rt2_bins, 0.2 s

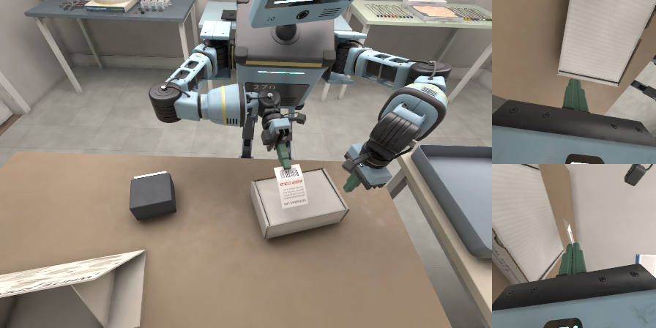R 577 -7 179, 91 24 -33, 31 11 94, 0. L 616 173 140, -1 -9 -100, -96 -27 4, 0. Base. Camera 999 -125 667, -65 1 -76, -2 100 3

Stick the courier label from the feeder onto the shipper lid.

0 127 153 123 128 144 128 255 128 128 128 128 128 128 255 128 128 128
